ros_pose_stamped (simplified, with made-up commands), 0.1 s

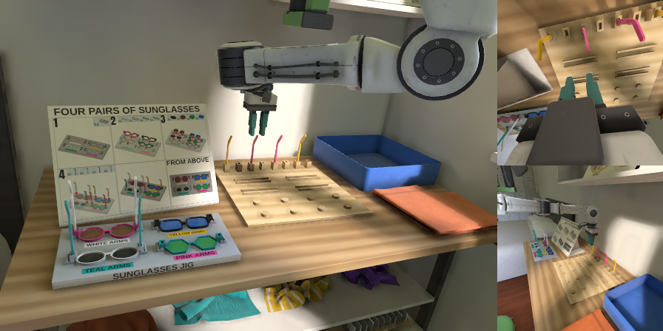R 899 126 182, 2 0 -100, 12 -99 0, 25. Base. Camera -172 419 508, 90 -23 -37, -21 -97 9
pose: {position: {x: 0.8994, y: 0.1263, z: 0.1824}, orientation: {x: -0.998, y: -0.059, z: -0.009, w: 0.001}}
gripper: {position: 0.0250}
base: {forward: 0.0000, left: 0.0000, turn_left: 0.000}

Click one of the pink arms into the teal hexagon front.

pose: {position: {x: 0.9439, y: 0.1171, z: 0.1809}, orientation: {x: -0.998, y: -0.059, z: -0.018, w: 0.002}}
